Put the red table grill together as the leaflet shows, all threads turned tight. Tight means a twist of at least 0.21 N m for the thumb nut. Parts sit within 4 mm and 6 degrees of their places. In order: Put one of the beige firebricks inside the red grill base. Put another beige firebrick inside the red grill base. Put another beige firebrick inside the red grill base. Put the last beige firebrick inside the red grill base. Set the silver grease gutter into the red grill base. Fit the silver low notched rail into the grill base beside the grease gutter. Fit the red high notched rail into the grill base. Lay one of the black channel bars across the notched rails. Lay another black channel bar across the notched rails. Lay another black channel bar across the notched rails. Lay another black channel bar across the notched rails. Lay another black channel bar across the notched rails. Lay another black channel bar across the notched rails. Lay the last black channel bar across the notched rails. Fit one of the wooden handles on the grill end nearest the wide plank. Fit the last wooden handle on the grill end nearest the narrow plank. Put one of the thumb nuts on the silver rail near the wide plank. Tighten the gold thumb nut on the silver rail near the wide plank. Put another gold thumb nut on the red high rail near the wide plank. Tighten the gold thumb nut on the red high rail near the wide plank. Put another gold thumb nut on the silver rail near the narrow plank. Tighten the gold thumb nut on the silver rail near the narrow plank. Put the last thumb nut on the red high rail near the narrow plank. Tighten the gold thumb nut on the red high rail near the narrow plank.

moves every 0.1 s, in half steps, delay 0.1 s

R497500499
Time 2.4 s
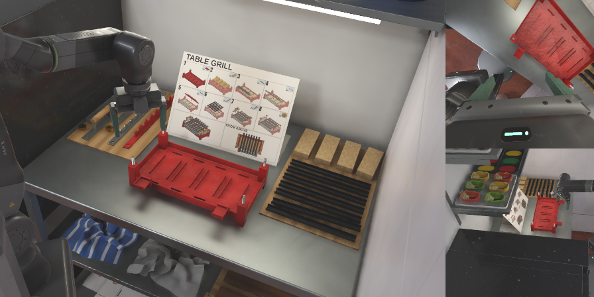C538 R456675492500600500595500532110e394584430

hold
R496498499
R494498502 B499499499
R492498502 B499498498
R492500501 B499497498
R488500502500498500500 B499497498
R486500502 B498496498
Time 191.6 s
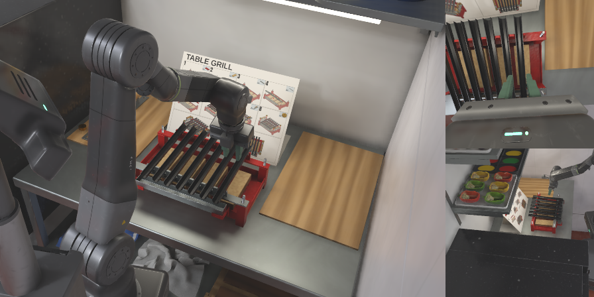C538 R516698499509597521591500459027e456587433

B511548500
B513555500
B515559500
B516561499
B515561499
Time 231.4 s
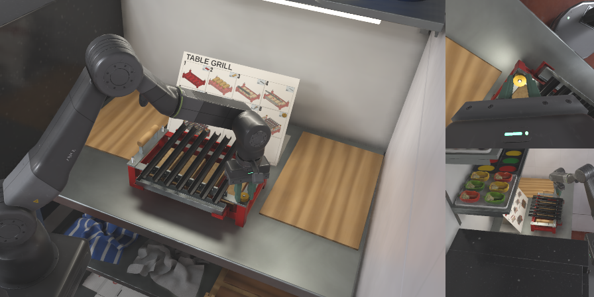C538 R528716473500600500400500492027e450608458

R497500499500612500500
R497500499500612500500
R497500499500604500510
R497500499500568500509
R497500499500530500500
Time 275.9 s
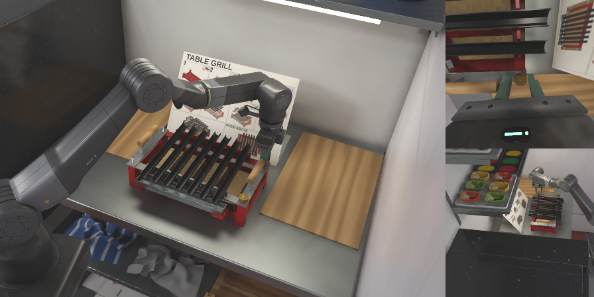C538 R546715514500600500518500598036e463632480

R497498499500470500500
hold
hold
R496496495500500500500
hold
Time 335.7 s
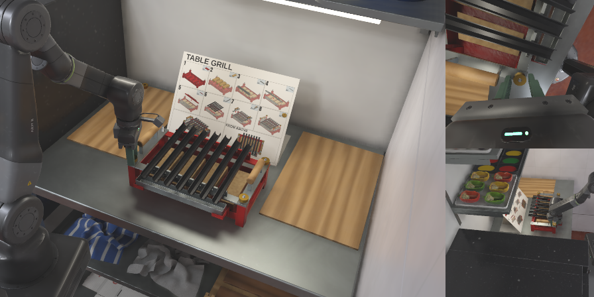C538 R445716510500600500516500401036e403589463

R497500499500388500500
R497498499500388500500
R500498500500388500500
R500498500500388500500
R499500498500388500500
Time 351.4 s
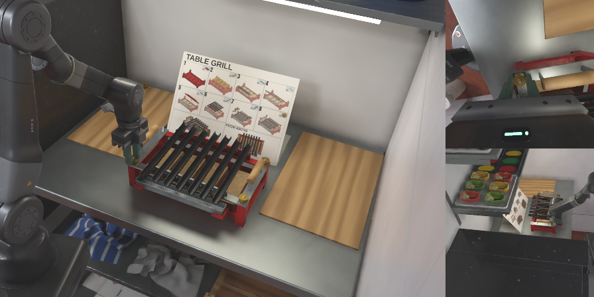C538 R445716510500600501566499575026e403589463

R497500499500612500500
R497500499500612500500
R497500499500610500500
R497500499500610500500
R497500499500610500500
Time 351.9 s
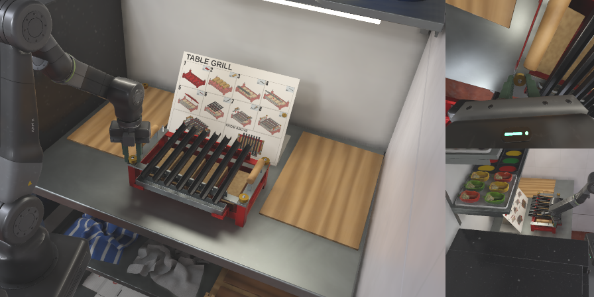C538 R446716510500600500598500482025e403589464

R497500499500610500500
R497500499500612500500
R497500499500612500500
R497500499500610500500
R497500499500610500500
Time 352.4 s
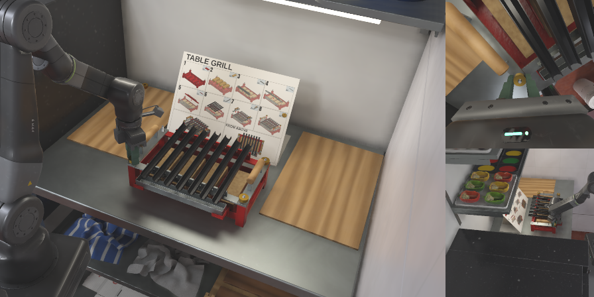C538 R446716510500600500525500403025e404590464

R497500499500610500500
R496500499500610500500
R496500499500612500500
R496500499500604500500
R496500501500566500500
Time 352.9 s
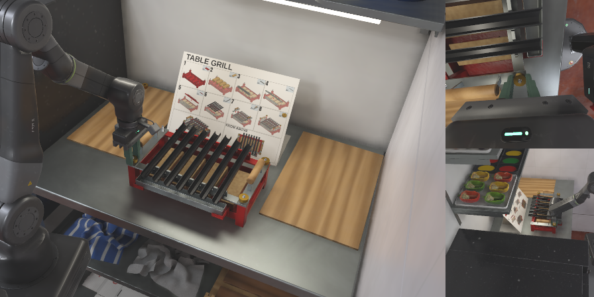C538 R446716510500600500439500421025e404590464

R498500501502526499500
hold
hold
R497500499500504500511
hold
hold
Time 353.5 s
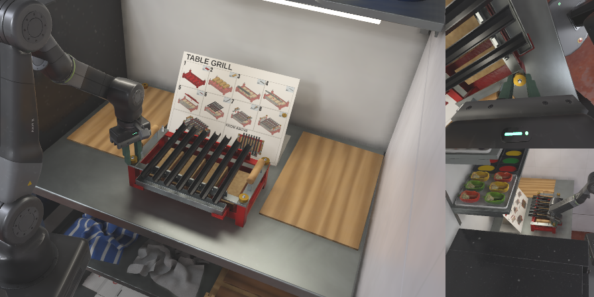C538 R445716510500600500425500434025e403589464

hold
hold
hold
R496474501
R487454506
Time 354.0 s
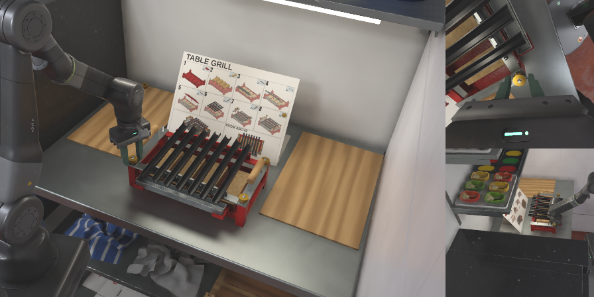C538 R445715510500600500424500435036e403589462

R464466518506504500500
R444492540511510501503
R450508573513514502500
R470512600516514503505
R486514612518514505500
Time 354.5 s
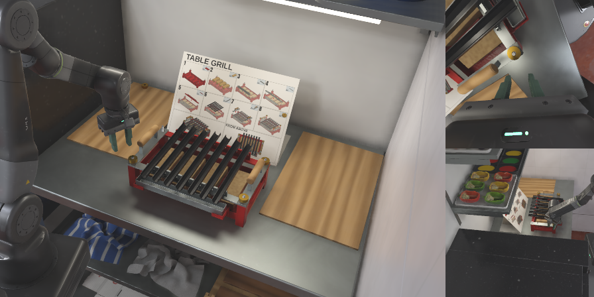C538 R435712528499599511418506443041e399589464

R496512615518514505500
R503510617518514505500
R505508616518514505500
R506508616518516505500
R506508616519516506500
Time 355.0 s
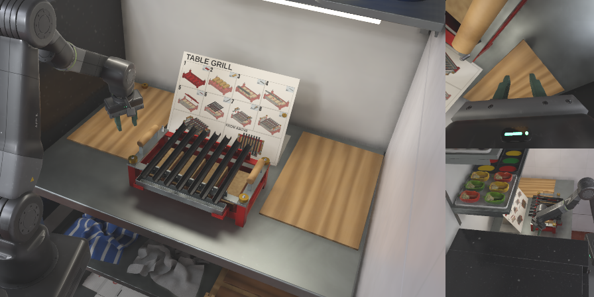C538 R435715560498596527411510456041e402597481

R506508616519514506500
R506506616519514506500
R506504616517514507500
R505504616517514507500
R504504614519514506500
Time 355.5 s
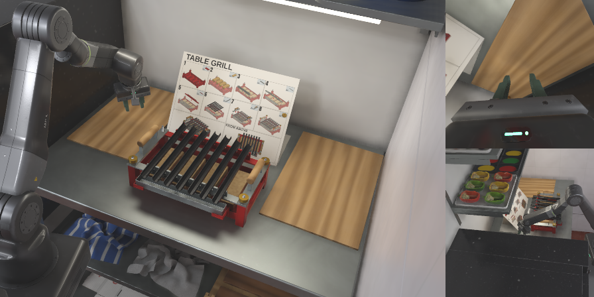C538 R436717588496592540406510469041e405608498

R502504615520514508500
R502502615518512509500
R503502617518512509500
R500504616518514509500
R500506614518512509500
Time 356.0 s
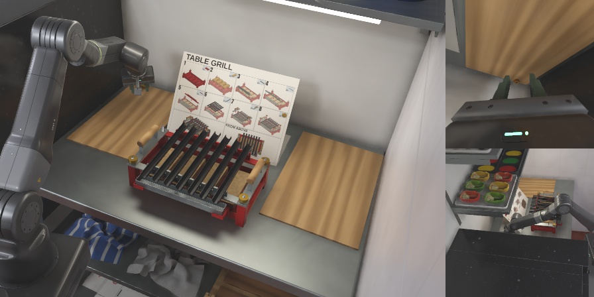C538 R436718620495584554402505482041e406624513

R500508608518512509500
R500512595516510510500
R499516568513506506500
R502516539508504504500
R501510516
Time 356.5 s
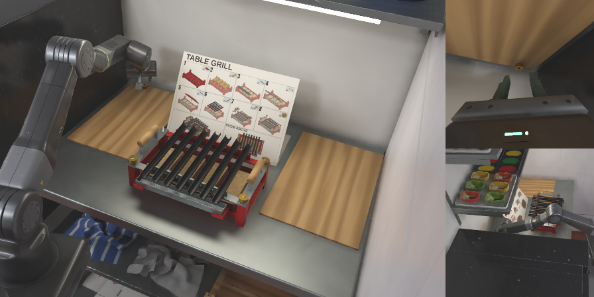C538 R436722642493577563401500490041e407641524

R500506506
R501504502
hold
R500498500
R499498498
hold
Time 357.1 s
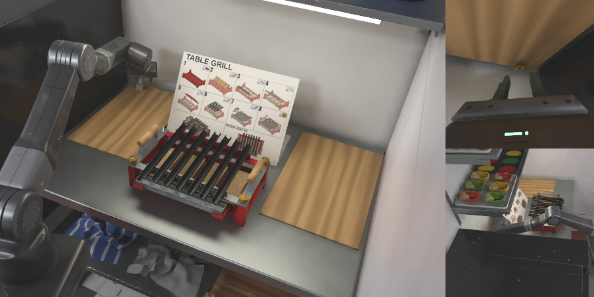C538 R436724643493577564401500490041e407643525

hold
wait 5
R498518513
R495538531
R495552542
R496546539
